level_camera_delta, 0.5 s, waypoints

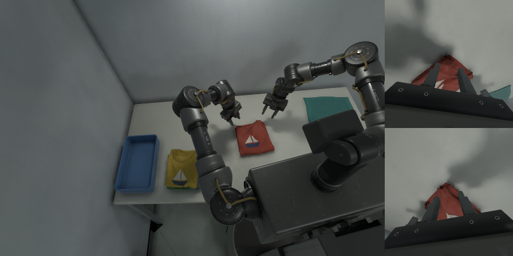R 286 983 710, -24 97 -7, 87 18 -46, 44. L 101 985 688, 25 97 1, 74 -19 65, 43. Base. Camera 1074, -12 83 55, 99 14 0

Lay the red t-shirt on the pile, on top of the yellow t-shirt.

R504499478516456510503 L499498478516544494503 B500500500
